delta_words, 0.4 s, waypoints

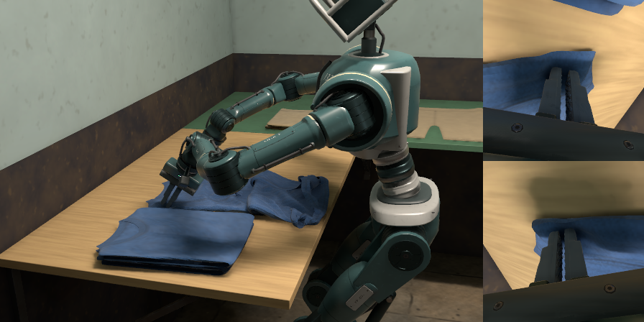R -184 667 1815, -53 84 7, 82 54 -19, 5. L -232 667 1592, -51 85 15, -83 -53 18, 7. Base. Camera 1489, -1 33 94, 100 3 0

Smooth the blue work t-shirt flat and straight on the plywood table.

R left 2 down 2 away 1 tipaway 0 open 2 L left 2 down 2 away 1 tipaway 0 open 1 B500500500
